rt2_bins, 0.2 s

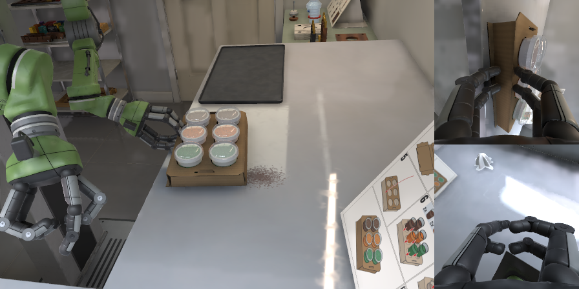R 409 -528 181, 36 -61 -71, -87 -50 0, 0, tips 0 0 147, 18 11 108, -18 11 108, -18 -11 108. L 408 -36 35, 87 8 -49, 49 5 87, 22, tips 19 19 147, 18 -18 146, -18 -18 146, -18 20 147. Base. Camera 702 -804 545, -19 80 -56, 98 17 -9

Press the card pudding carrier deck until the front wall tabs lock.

0 128 128 128 128 128 128 255 128 128 128 128 128 128 128 128 128 128 128 128 128 128 131 128 128 128 220 128 128 128 128 128 128 128 128 128 128 128 128 128 128 128
